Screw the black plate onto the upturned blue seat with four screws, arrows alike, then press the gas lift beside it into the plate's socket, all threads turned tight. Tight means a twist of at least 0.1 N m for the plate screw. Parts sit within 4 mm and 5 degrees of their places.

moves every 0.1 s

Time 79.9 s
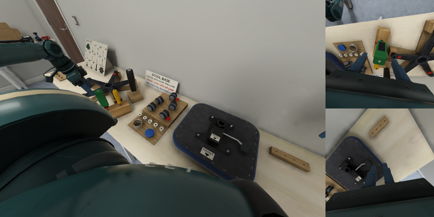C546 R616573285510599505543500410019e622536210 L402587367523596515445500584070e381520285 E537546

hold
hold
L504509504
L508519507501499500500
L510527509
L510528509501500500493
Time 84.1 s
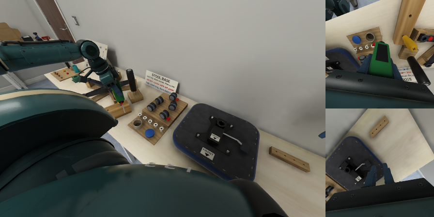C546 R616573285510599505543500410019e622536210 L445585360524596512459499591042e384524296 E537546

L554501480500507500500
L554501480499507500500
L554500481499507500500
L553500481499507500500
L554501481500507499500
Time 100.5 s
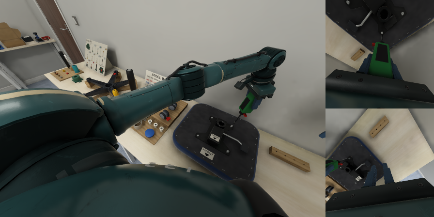C546 R616573285510599505543500410019e622536210 L601587340528596500503499600042e515542314 E537546

L494506498
L495508499
L498506499
L500506499
L500506499
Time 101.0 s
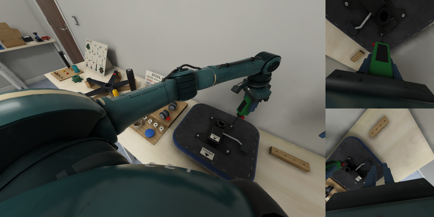C546 R616573285510599505543500410019e622536210 L599591339529596500503499600042e511546317 E537546

L499507501
L500508501
L500509501
hold
hold
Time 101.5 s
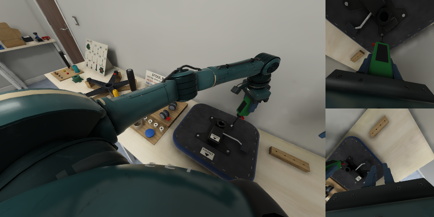C546 R616573286510599505543500410019e622536211 L599591339529596501503498600042e512546318 E537546

hold
L500510501
L500511501
hold
hold
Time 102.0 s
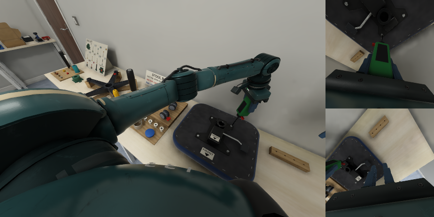C546 R616572286510599505543500410019e622536211 L599591339529596501503498600042e512546318 E537546

hold
L500511502
hold
L500511501
hold
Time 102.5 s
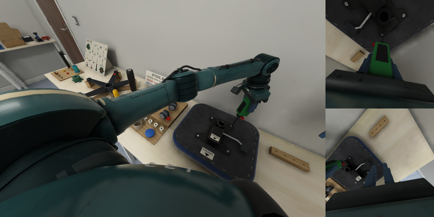C546 R616572286510599505543500410019e622536211 L599592339529596500503498600042e512547317 E537546

hold
hold
hold
L500511501
hold
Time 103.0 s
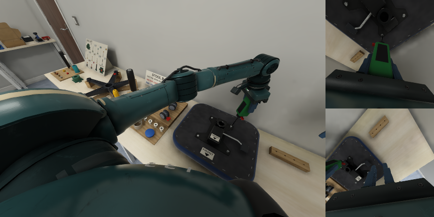C546 R616572286510599505543500410019e622536211 L599592339529596501503498600042e512547318 E537546

hold
hold
hold
L499511501
hold
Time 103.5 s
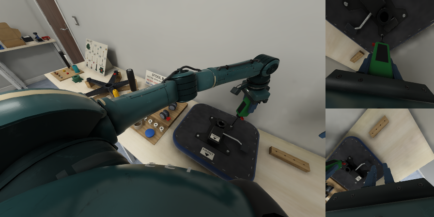C546 R616572286510599505543500410019e622536211 L599592339529596501503498600042e512547318 E537546

hold
L500511502
hold
L500511501
hold
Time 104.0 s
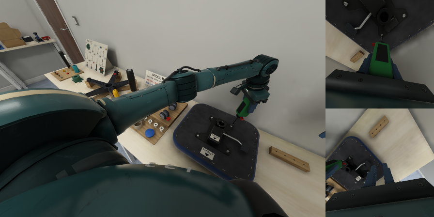C546 R616572286510599505543500410019e622536211 L599593339529596501503498600042e512547318 E537546

hold
hold
L500511501
hold
hold
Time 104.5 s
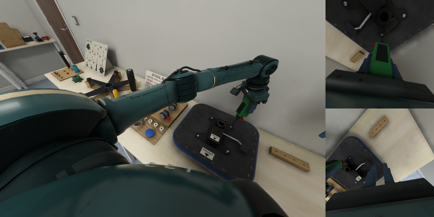C546 R616572286510599505543500410019e622536211 L599593339529596501503498600042e512547318 E537546

hold
L500511501
hold
hold
hold
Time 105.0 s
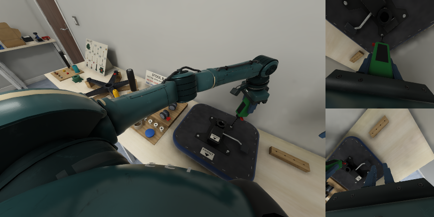C546 R616572286510599505543500410019e622536211 L599593340529596501502499600042e512547318 E537546

hold
hold
hold
L500505500501501500500
L500500500501500500500
